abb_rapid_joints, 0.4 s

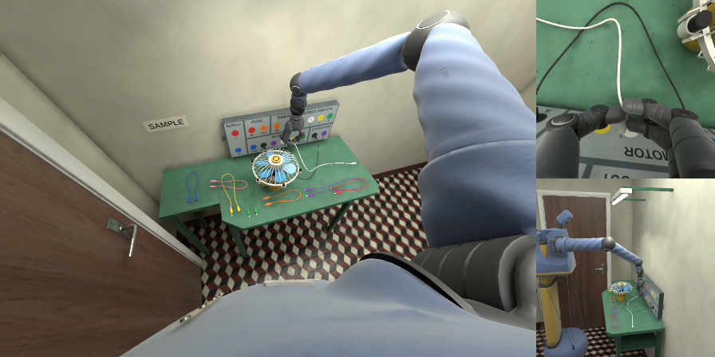R joints 99 34 -129 81 -55 10 40, 897 -333 127, 6 0 -100, -14 99 0, 0, tips 0 -12 159, 15 4 159, -15 11 161. Torso joints 860. Base. Head -12 53. Camera 132 -23 848, 59 -13 -80, -22 -98 0
MoveAbsJ [99.5,34.1,-129.2,80.6,-55.0,10.2,39.7], vmax, fine, tool0;
g_MoveTo 0.0;
Set_thumb [0.0,-11.9,159.2];
Set_index [15.2,4.4,159.3];
Set_middle [-15.2,11.3,160.9];
Set_torso [860.5];
Set_base [0.0,0.0,0.0];
Set_head [-12.5,52.6];

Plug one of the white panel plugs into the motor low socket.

MoveAbsJ [94.5,31.9,-127.1,76.8,-53.6,7.7,39.2], vmax, fine, tool0;
Set_thumb [0.0,1.9,150.2];
Set_index [15.2,-3.3,154.4];
Set_middle [-15.2,-2.5,154.0];
